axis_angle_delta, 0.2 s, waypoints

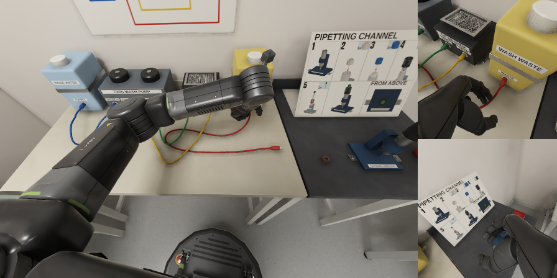R 429 -329 303, 49 42 -76, 52 -84 -13, 29, tips 15 25 125, 24 69 125, 7 69 126, -10 41 66, -22 39 59. L 570 -51 86, 30 -55 -78, -47 -80 39, 29, tips 15 -25 124, 24 -69 125, 6 -69 125, -10 -41 66, -21 -39 59. Base. Head 12 46. Camera 136 14 482, 58 14 -80, 20 -98 -3

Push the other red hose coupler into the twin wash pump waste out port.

right position: 0.0 0.0 0.0; gripper: 3.0; thumb: 0.0 0.0 0.0; index: 0.0 0.0 0.0; middle: 0.0 0.0 0.0; ring: 0.0 0.0 -0.1; little: 0.0 0.0 0.0
left position: -2.4 -1.8 0.2; rotation: 0.69 -0.31 -0.66 16.3; gripper: 3.0; thumb: 0.0 0.1 0.0; index: 0.0 0.0 0.0; middle: -0.1 0.0 0.0; ring: 0.0 0.0 0.0; little: 0.0 0.0 -0.1
base: 0.0 0.0 0.0
